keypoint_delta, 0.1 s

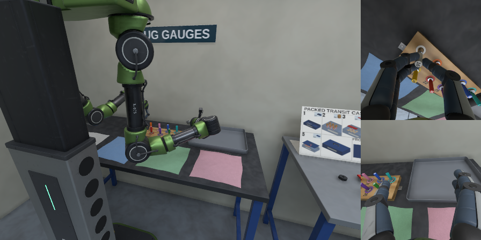R 120 397 925, 19 37 91, 98 0 -20, 126, tips 0 -75 146, 12 74 147, -12 74 147. L -287 486 1199, -5 100 -1, 95 5 32, 2, tips 0 10 145, 12 -11 146, -12 -8 146. Base. Camera 577, 0 38 93, 100 -1 0

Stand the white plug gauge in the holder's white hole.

R500500500500500500500500500i500500500 L500505500495499499503500502t500494498i500508497m500503499 B500500500
